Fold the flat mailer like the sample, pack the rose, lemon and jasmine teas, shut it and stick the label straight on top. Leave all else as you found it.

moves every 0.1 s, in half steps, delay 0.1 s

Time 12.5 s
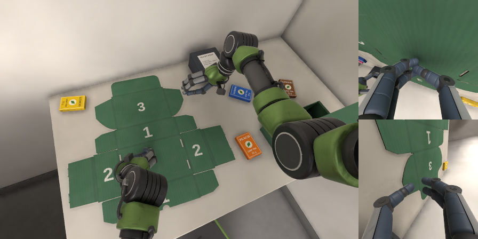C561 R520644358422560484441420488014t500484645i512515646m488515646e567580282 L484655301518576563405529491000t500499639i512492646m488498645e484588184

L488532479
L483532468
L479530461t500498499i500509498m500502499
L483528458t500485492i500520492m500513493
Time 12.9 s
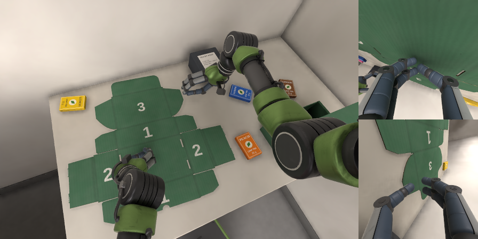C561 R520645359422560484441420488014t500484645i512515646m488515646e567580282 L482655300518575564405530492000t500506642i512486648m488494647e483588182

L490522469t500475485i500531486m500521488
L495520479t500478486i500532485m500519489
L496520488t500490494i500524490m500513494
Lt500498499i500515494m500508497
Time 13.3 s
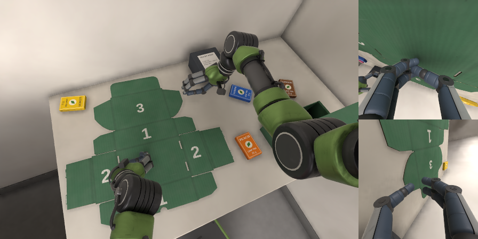C561 R520644358422560485441420488014t500484645i512515646m488515646e567580282 L482655298518575563405530491000t500494636i512494645m488498644e483588180

Lt500503502i500510497m500503500
Lt500508504i500505499m500498501
Lt500510505i500502500m500495502
L497520490m500495502
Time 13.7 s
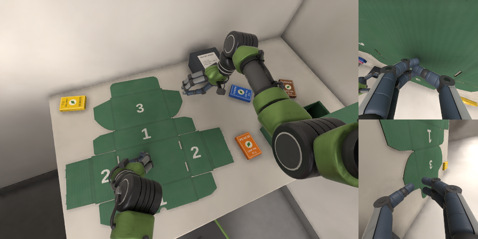C561 R520644359422560484441420488014t500484645i512515646m488515646e567580282 L482655298518576563405529491000t500498639i512493646m488497645e483588180

R500500500 L499508494499500502500i500503500
R502502501 L502494501500500500500t500506503
R502502504 L499482529t500503501
R503502502 L495472563t500491495i500511496m500508496
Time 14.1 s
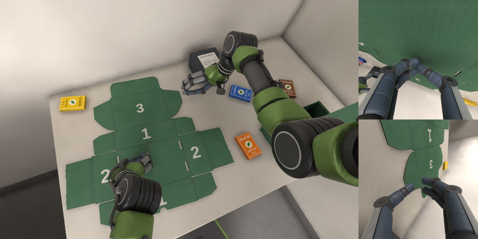C561 R520645359422560484441420488014t500484645i512515646m488515646e567580282 L481655298518576563405530491000t500506642i512494646m488493647e483588181

R503502502 L491472596t500479488i500518491m500518491
R505504503 L488484614t500474483i500523487m500522487
R505504503500502500500 L487494623t500482488i500517490m500516491
R503504502 L487498626499500502500t500490494i500511494m500509495
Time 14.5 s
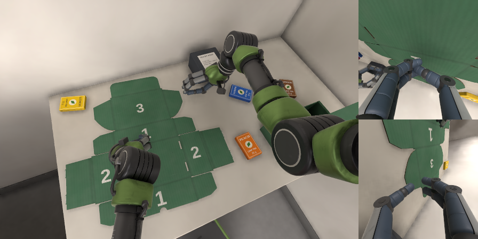C561 R521646360422560485441420488014t500484645i512515646m488515646e568580283 L480651317518576563405529491000t500498639i512500644m488499644e484586199

R502502501 L486498624t500496497i500506497m500504498
L487498623499500502500t500502501i500501500m500499501
L485510614t500507503i500496502m500495503
L487522601499500502500t500507503i500496502
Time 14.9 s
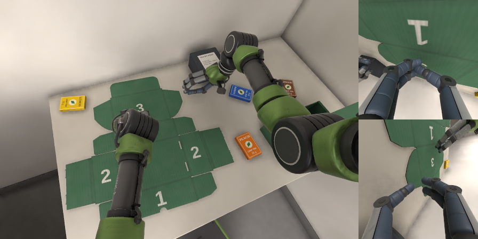C561 R521646361422560485441420489014t500484645i512515646m488515646e568580283 L478652339517576562405529491000t500501640i512498645m488497646e484579223

L493522566
L498512530
hold
Lt500492496i500507497m500508496
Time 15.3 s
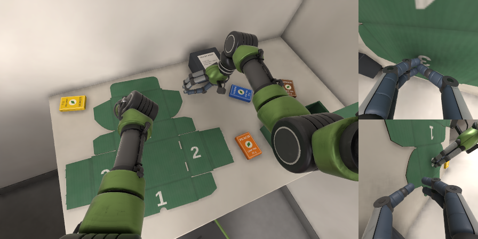C561 R521646361422560485441420489014t500484645i512515646m488515646e568580283 L477655348517577562404528491000t500506642i512496646m488494647e484571235

Lt500480488i500516491m500518490
Lt500474482i500522486m500522486
R500502500500504500500 L500504497t500483489i500516491m500515491
R501510498500514500500 L500510497t500491495i500509495m500509496
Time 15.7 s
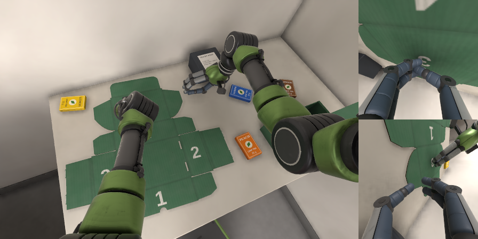C561 R521646361422560485441420489014t500484645i512515646m488515646e568580283 L477655348517577562404528491000t500498638i512500643m488500643e484571236

R498526499500520500500 L498516496t500498499i500504499m500503499
R491546496500518500500 L498526496t500503501i500499501m500499501
R483550496500512500500 L499530494t500508504i500495504m500495503
R476538495 L499530494i500494504m500495502
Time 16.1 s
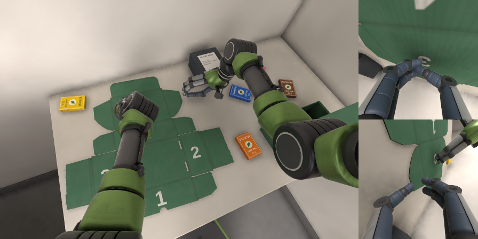C561 R520652360420560493440420495014t500484645i512515646m488515646e567580282 L477655348517576563404528492000t500501639i512499642m488497645e484570238

R473520496 Lt500507503m500496502
R473508496
R479504495 Li500494505
Lt500506502
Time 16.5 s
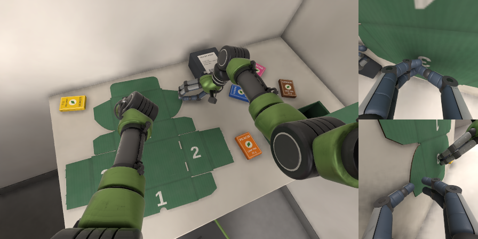C561 R516654359421560494440420495015t500483645i512515646m488515646e566580282 L477655348517576562405529492000t500503639i512499642m488494647e484569238

R490502498 Lt500506503i500493506
Lt500507502m500501499
Rt500500501 Li500492506
Li500491506m500501499
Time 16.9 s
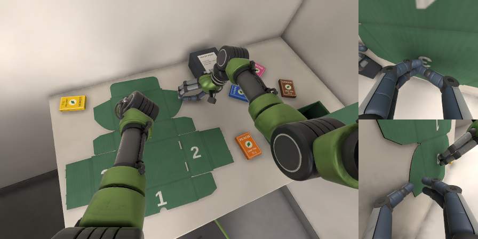C561 R516654359421561494439421495016t500482645i512515646m488515646e566580282 L477655348517576562404528492000t500505639i512500641m488495646e484569238

Rt500501501
Lm500501500
Lt500502501
R487502498 Lt500496499i500495506m500505498
R483502496 Lt500485491i500504501m500513493
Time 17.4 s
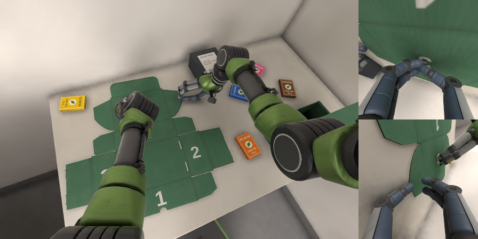C561 R516654359421561494439421495015t500483646i512515646m488515646e566580282 L477656348517576562404528492000t500509641i512499640m488497646e484569238

R483496496 Lt500476483i500512496m500521487
R483492496 Lt500482488i500508498m500515491
R488488496499500504500 Lt500491494i500502502m500507496
R490486498500500507500t500504499 Lt500497499i500497506m500502499
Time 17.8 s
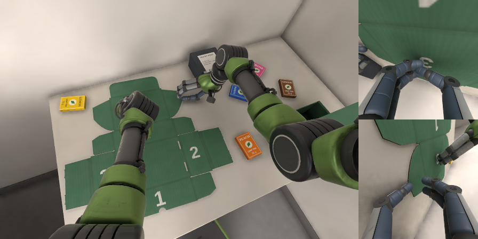C561 R515653359421561494439421495018t500480647i512515646m488515646e566580281 L477656349517576562404528492000t500503637i512501638m488502642e484569239

R491486496 Lt500502502i500493508m500497502
R490486498499500509500t500508498 Lt500506504i500490509m500493503
R490486498499500509500
R488488496499500509500t500509497
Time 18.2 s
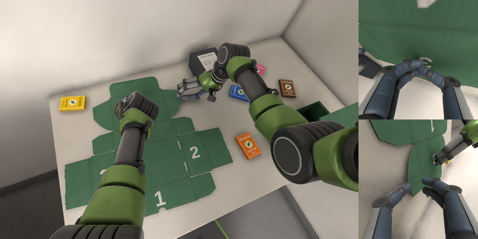C561 R515650359419558494442419495019t500479647i512515646m488515646e567581280 L477656348517576562404528492000t500508640i512500639m488497645e484569239

R486486495499500509500t500509497
R485486497499500509500t500509497
R483486496499500509500 Lt500501501m500500501
R483486496499500509500t500505499 Lm500501500
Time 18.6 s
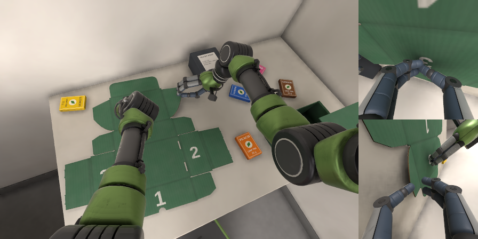C561 R514648359417555494445417496012t500486644i512515646m488515646e567581280 L477656348517576562404528492000t500509641i512500639m488495646e484569239

R482484495
R481484496500500507500t500500501
R479484495500500507500t500498502 Lt500489495i500498505m500509496
R481486496500500507500t500496503 Lt500479486i500506500m500518490
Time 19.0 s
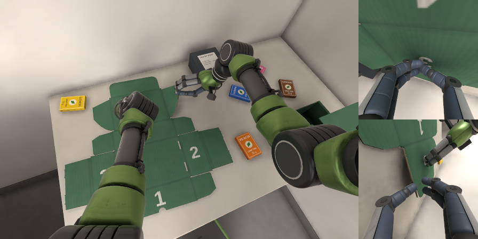C561 R512645358415552494448415496009t500490643i512515646m488515646e567581279 L477656348517576562404528492000t500508641i512500639m488498645e484569239

R485490497t500495503 Lt500477484i500509498m500519489
Rt500494503 Lt500486490i500504501m500512493
R491500499499500502500t500493502 Lt500494496i500499504m500505497
Rt500493502 Lt500499500i500495507m500500501
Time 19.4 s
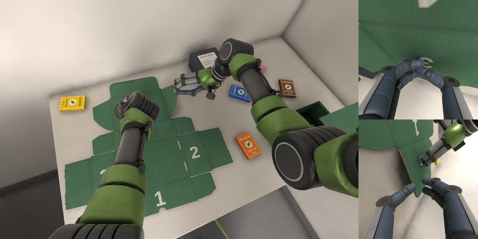C561 R511643358414551494450414496011t500488645i512515646m488515646e567582278 L477656349517576562404528492000t500504638i512501638m488502643e484569239

Rt500492502 Lt500504503i500491509m500495503
Rt500492503 Lt500505503i500489509m500494502
Rt500492503 Lm500495502
R497500500499500504500t500485502i500507500m500507500 Lm500497501
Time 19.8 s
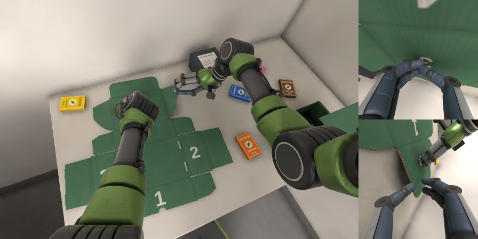C561 R511643358414551494450414496013t500485645i512515646m488515646e567582278 L477656348517576562404528492000t500508641i512500639m488497646e484569239

R510490502499500509500t500474501i500515500m500515500
R523482506498500516500t500464499i500522500m500522500 L499514487t500501501
R531478507498498528500t500460495i500526500m500526500 L503484478500498503500
R535474510497500535500t500475498i500528500m500528500 L508462464502498504500
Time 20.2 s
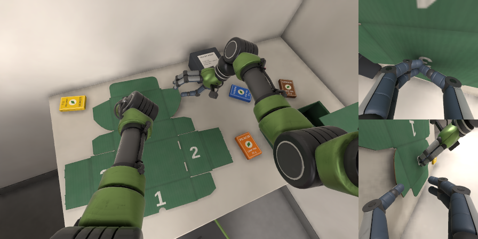C561 R513641359411545494455411497059t500456646i512532647m488532647e568582278 L476656348517577562404528491000t500510642i512499641m488496646e484569238

R529474508497504535500t500483500i500528500m500528500 L516458450505496506500t500491497i500499502m500506497
R519472501498510530500t500486502i500527500m500527500 L514464442507494507500t500479490i500515493m500515492
R511474498500512527500t500492502i500515500m500515500 L513484433504494508500t500504503i500497501m500498501
R504480498499510522500t500493501i500511499m500511499 L512492428504494508500t500510505i500497503m500497502
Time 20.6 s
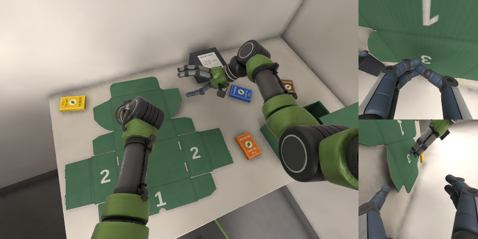C561 R518636360403525497475403499124t500428645i512569647m488569647e572582278 L479650339512576564404524489000t500503640i512496645m488498645e485579222

R502488501500508514500t500497500 L515496413505492511500t500510504
L518496395505490513500
L521494383506490516500t500501501i500501500
L523492377506490516500t500501501i500502499
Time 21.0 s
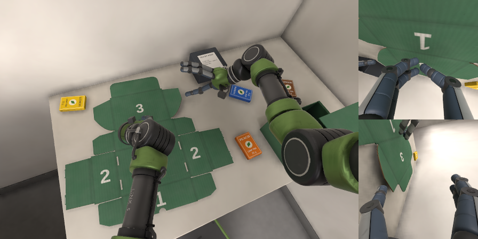C561 R518634361402519500481402500126t500425645i512574646m488574646e573582278 L482649323503575566403517485001t500512644i512493648m488496646e486585204

L523492374506490516500t500500501
L522492376507490515500t500498500
L522494379508490516500i500501500
L520504385507490515500t500497500i500501500
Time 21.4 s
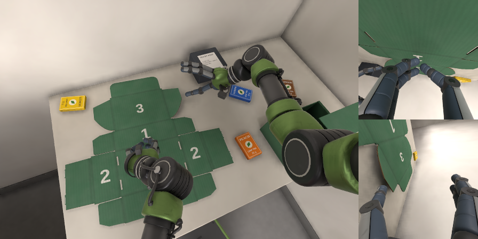C561 R518634361402519500481402500126t500425645i512574646m488574646e573582278 L485648302492572569403509479000t500511645i512494647m488496646e484588185

L519528401505490513500
L513548426503492510500t500497501i500501500
L507548456t500496501
L502538480t500496500
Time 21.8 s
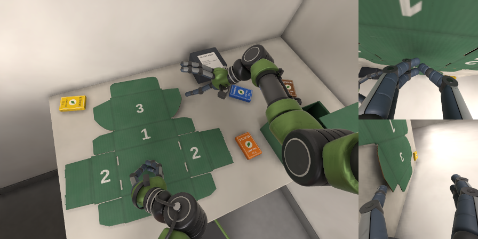C561 R518634361402519500481402500126t500425645i512574646m488574646e573582278 L488653288483569570403503474000t500508646i512495647m488496646e481588178

L500528493t500488494i500510495m500510496
L499526494t500480487i500517491m500517491
L497526493t500479486i500518491m500519490
Lt500486492i500512495m500512494
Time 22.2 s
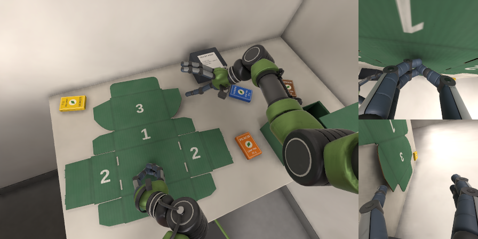C561 R518634361402519500481402500126t500425645i512574646m488574646e573582278 L489655288484568571403504474000t500502643i512500643m488499645e482588178

Lt500494497i500505499m500506497
R497498498 Lt500501500i500500502m500501500
Lt500503501i500497503m500498501
hold
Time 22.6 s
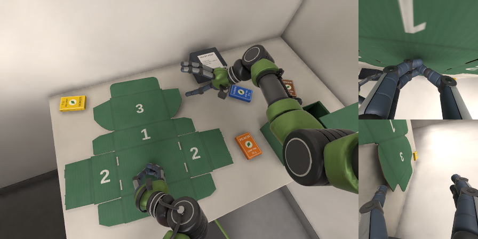C561 R518634361402519500481402500126t500425645i512574646m488574646e573582278 L489655288484568571403504474000t500506644i512500643m488498646e482588178

Lt500501500
Li500497503
hold
Li500496503
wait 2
Lt500501500
Lm500500499
hold
R486512495
R469530488500500503500 Lm500501500
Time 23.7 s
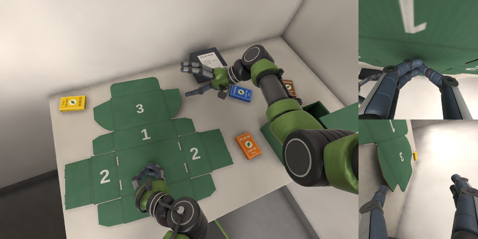C561 R518634360402519500481402500126t500425645i512574646m488574646e572582278 L488655288484568571403503474000t500507643i512500643m488498645e482588178

R451534483
R441524480
R432508479 Li500495503
R426500477
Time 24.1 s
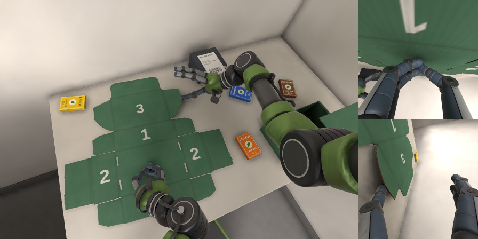C561 R510639358402518500482402500126t500425645i512574646m488574646e570582277 L488655288484568571403503474000t500508643i512500643m488498645e482588178

R423496477
R424494476
R439474482t500501501
R462448488
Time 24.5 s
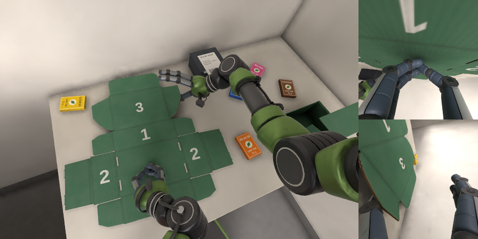C561 R499639355402518500482402500126t500424645i512574646m488574646e567583275 L488655288483568571403503474000t500508643i512500642m488498645e482588178

R483418490500496500500
R494398488501494498500t500504502
R499386477500490497500t500505502
R504386463501486496500t500506502 Lt500501500
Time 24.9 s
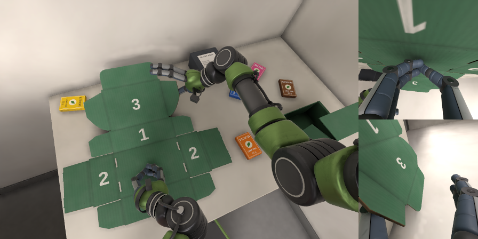C561 R495625353402519498481402499126t500422645i512574646m488574646e567584271 L488655288483568571403503474000t500508644i512501641m488499645e482588178

R511394446501484496500
R515402434501482496500 Li500493505
R518416419501484496500
R520426409501486496500
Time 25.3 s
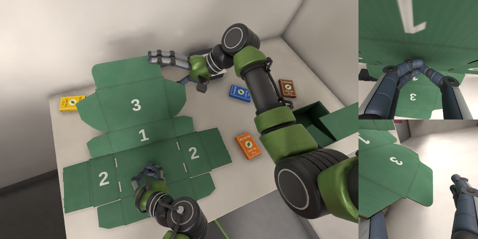C561 R496608344403522490478403497126t500426646i512574646m488574646e569586265 L488655288483568571403503474000t500509643i512501641m488499645e482588178

R525444398500488497500t500502501
R527458392
R530476389
R530494389t500501501
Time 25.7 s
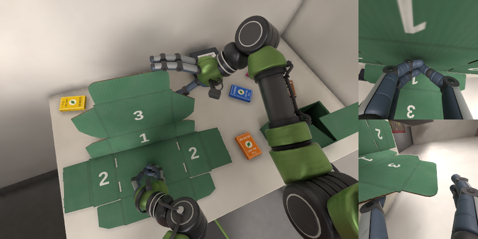C561 R501599327404524485476403496126t500426646i512574646m488574646e572588251 L488655288483568571403503474000t500509643i512501641m488499645e482588178

R525524405500496500500
R518558429500494500500
R510588461498490499500t500499499
R505608486498488499500t500498499
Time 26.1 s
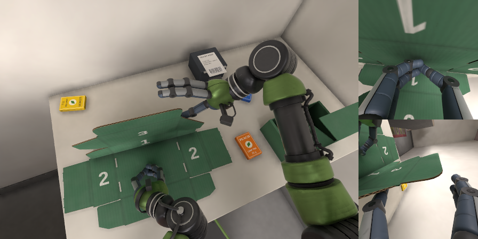C561 R505604311405524482476403495126t500428647i512574646m488574646e576587238 L488655288483568571403503474000t500509643i512501641m488499645e482588178

R501616498498486499500t500497499
R501618496500486500500t500497499
R504614481500490500500t500496498
R509606463
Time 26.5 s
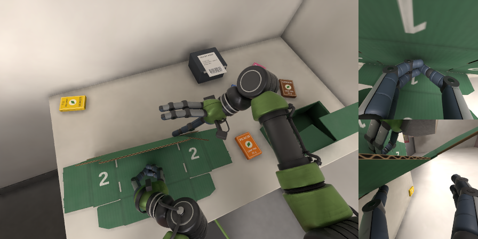C561 R506623310406524474477403493126t500428647i512574646m488574646e575588240 L488655288483568571403503474000t500509643i512501641m488499645e482588178

R505558479t500495498
R496494517
R481458555t500489495
R474444589t500488495
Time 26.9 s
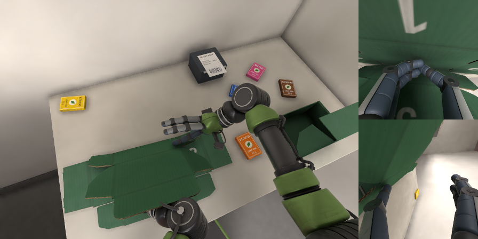C561 R506630309407524473477403492126t500429647i512574646m488574646e575588241 L488655288483568571403503474000t500509643i512501641m488499645e482588178

R479454610t500493496
R492472619t500498499
R515488618t500502501 L498510496500500500500
R538496613t500504502 L502496501
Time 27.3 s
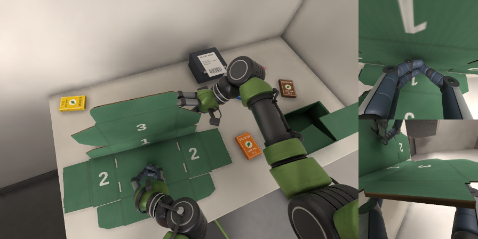C561 R503623327407524473477403493126t500421643i512574646m488574646e571587260 L488655288483568571403503474000t500509643i512501641m488499645e482588178

R567498596 L503484502503500500500
R588498577 L502474504
R579498548 L502474501t500499500i500497502m500501500
R548498522 Lt500487493i500510495m500510495
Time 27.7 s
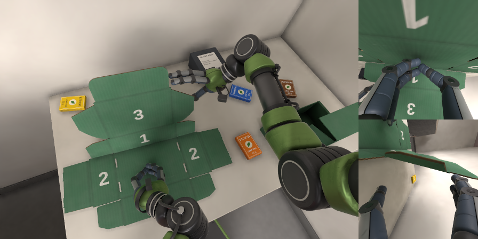C561 R515623344407524473477403493126t500424645i512574646m488574646e571584272 L488653288483568572403504474000t500509643i512495646m488499645e481588177

R518498505 Lt500477485i500520489m500518489
Lm500518489
Lt500487492i500511494m500512493
Lt500495497i500505497m500506497
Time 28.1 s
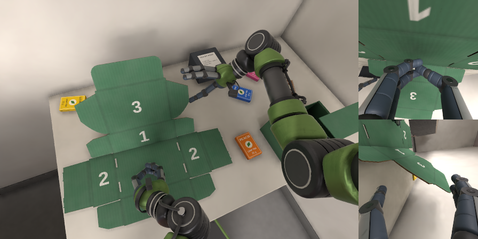C561 R519623345407524473477403493126t500424645i512574646m488574646e572583274 L489651288483568572403504474000t500502639i512501643m488502643e481588177

Lt500501501i500500501m500501500
Lt500506503i500495502m500496502
L501500498t500507503i500495502m500496502
hold
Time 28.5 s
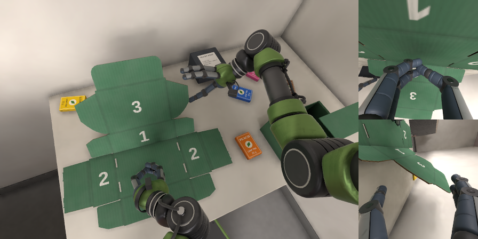C561 R519623346407524473477403493126t500424645i512574646m488574646e572583274 L489651288483568572403504474000t500506641i512498645m488500645e481588177

hold
L501500498t500506502i500495501m500497501
Lt500504502i500498501
Li500500501
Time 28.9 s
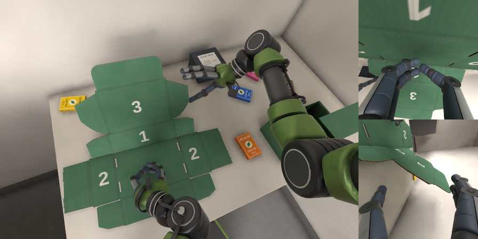C561 R519623346407524473477403493126t500424645i512574646m488574646e572583274 L489651288483568572403504474001t500513644i512493646m488497646e481588177

hold
R511498491t500507500i500494500m500494500 L495496497500500497500t500503500i500491500m500489500
R544500472500506497500t500513500i500488500m500488500 L483480493494498491500t500503500i500491500
R572504446499514494500t500512500i500488500m500488500 L468468487489498485500
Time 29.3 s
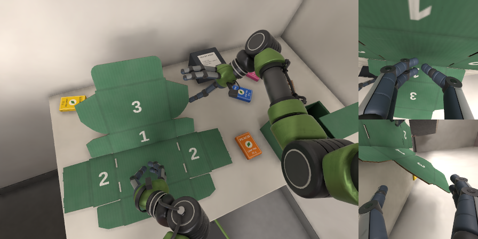C561 R521623345407525474476403493119t500431646i512567647m488568647e573584272 L488651288484569571404505474011t500516645i512488647m488489646e481588176

R576516414497524490500t500512500i500489500m500489500 L455470483485496477500i500497500
R557524391496532488500t500512500i500489500m500489500 L449480479482496473500t500500501m500499500
R528530378495538487500t500512500i500489500m500489500 L445488478481496472500
R497530376493536485500t500512500i500489500m500489500 L442490478481496472500t500498500i500501500
